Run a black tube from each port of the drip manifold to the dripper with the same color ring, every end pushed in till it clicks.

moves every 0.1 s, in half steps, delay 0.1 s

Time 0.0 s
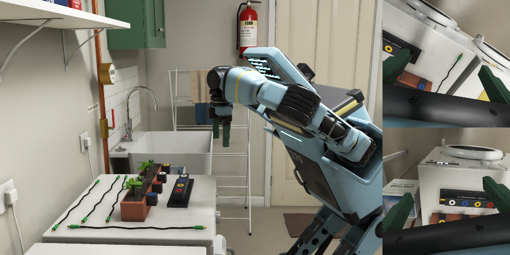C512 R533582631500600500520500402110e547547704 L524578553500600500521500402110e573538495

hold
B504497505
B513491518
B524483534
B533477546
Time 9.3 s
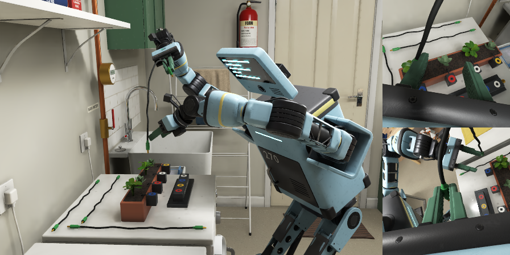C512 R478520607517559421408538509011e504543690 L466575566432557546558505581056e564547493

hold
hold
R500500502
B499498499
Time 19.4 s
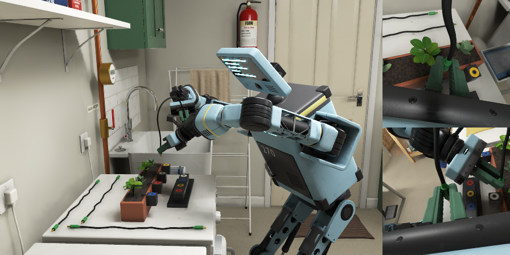C512 R493579629514543411401511490011e520575743 L466602613430557543553502585011e551550532

R518616500493496509500 L523528523
R518614498493496509500 L516534516502498500500
R516616498495496507500 L509534509
R512612498495496507500 L505532505e492520503
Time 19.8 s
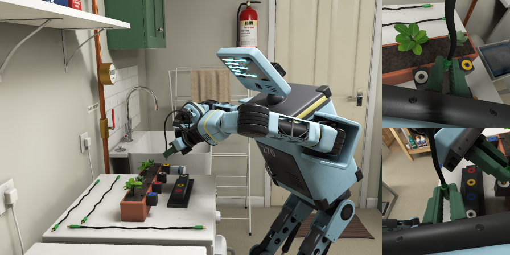C512 R497605629514539409401503486011e525582747 L470609618429557542552501585011e548556532

R508592499 L502526502
R504568501498498502500 L502520500
R502536500 L502510500
hold
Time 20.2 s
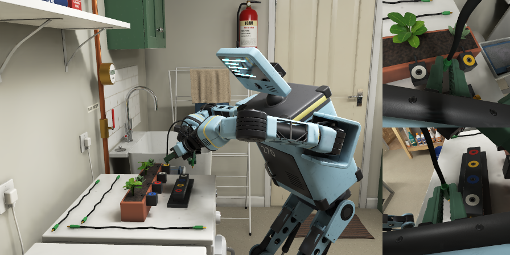C512 R499623629515537408401500484011e525587747 L471614618429557542552501585011e547560532

R500500500 L500500500
hold
R496500499 L497500494
R470502490498500498500 L486500472502498498500
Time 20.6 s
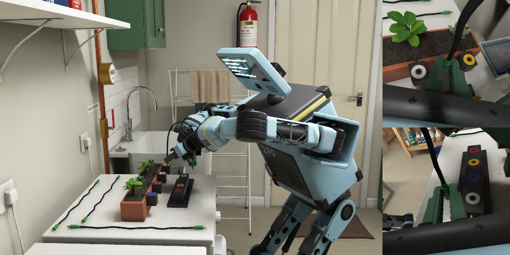C512 R499624629515537408401500484011e525587747 L471614618429557542552501585011e547560532

R449504478494500499500e466506474 L475502451
R451514480494500499500 L476512453502500498500
R466522486496502499500 L483520466
R485522496 L494520485
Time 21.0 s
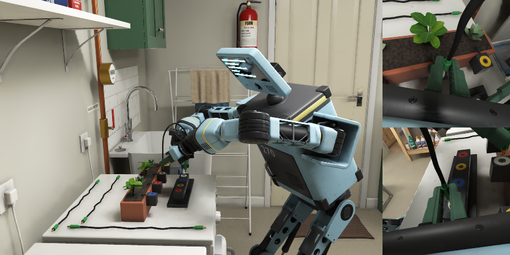C512 R490626626516534407401501483011e519589742 L466616609430557542551499586011e549560528

R496514501 L498512496
R500512500 L500510500
R500512500 L500514502
R500514500 L500514500e497504504
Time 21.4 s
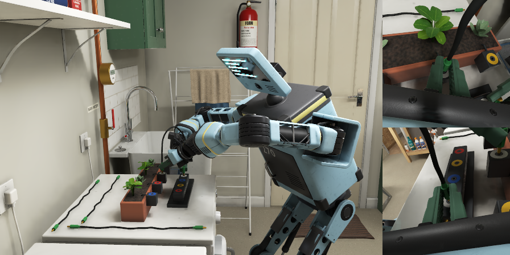C512 R489630625515533407401501484011e518591741 L466619608430557542551499586011e548563527

R498516500 L500514500500500498500e499498504
R498516500502500500500 L498518500
R498518500 L498520500499500496500
R498516500 L500520500
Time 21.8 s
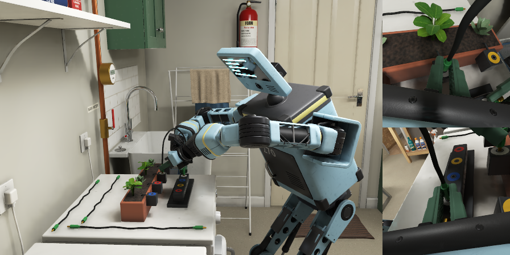C512 R489631625515532407401500484011e518592740 L466620608430557543551499586011e548564527

hold
hold
R498520500 L498522500
R498524500506500499500 L498530500497500494500
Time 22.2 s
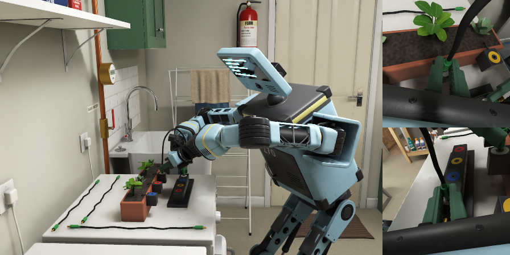C512 R489631625515532406401500484011e518592740 L466621608430557543551499586011e548565527

R498528500 L498536500497500492500
R498532500508500497500 L498542500
R498536500 L498548500497500490500
R498532500 L498554500
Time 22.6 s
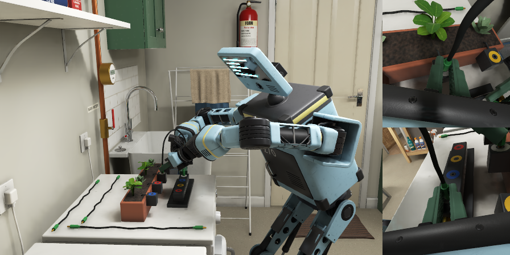C512 R489632625515532407401501484012e518593740 L466621608430557543551499586011e548566527

hold
R498534500
hold
hold
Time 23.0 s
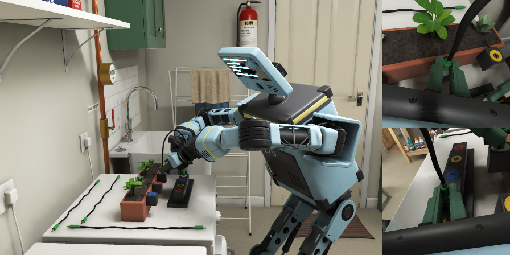C512 R489632625515532406401500484012e517593740 L466622608430557543551498586011e548567527

hold
hold
R498524500 L498532500497498492500
R498514500506500499500 L498518500497498494500
R498506500504500499500 L498502500498500496500e501484508
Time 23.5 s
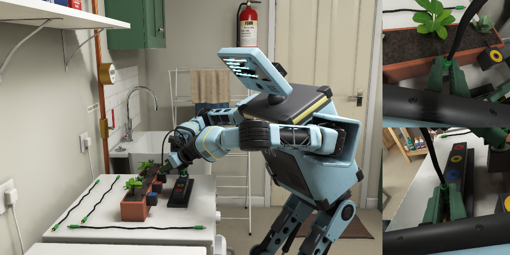C512 R489632625515532407401501484011e518593740 L466622609430557543551498586011e548567527

R498498500502500500500 L498490500500500498500e502480504
R498496500 L498488500500500500500e501488504
R498496500500500502500 Le502492500
L498486500501500504500
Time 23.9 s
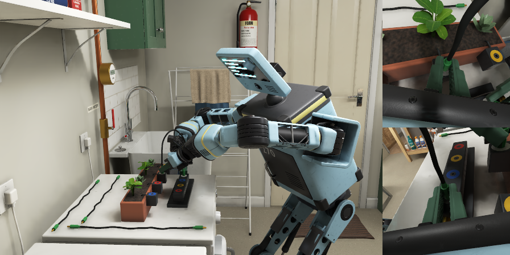C512 R489632625516533407401501484011e518592740 L466622609431559542551498586011e548564528

hold
R500500500500500500500 L502500500500500500500
hold
hold
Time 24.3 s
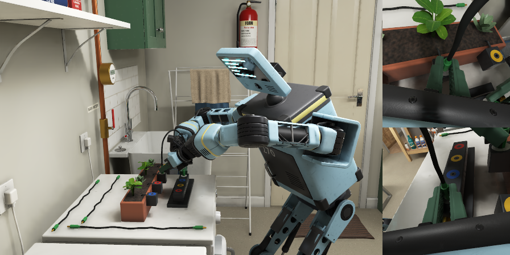C512 R489632625516534407401501484011e518592740 L466622609431559542551498586011e548564528

hold
L500500500
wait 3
R500500500500500500516 L500500500500500500516
hold
hold
